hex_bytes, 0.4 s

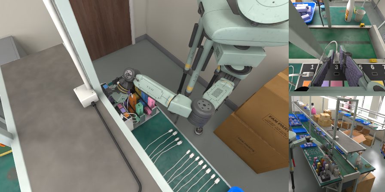R -201 727 415, -58 70 -41, -59 0 81, 15. Base. Camera 928, 0 82 57, 100 0 0

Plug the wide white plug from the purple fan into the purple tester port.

7C57D36E680E80E7FDFFE800800800
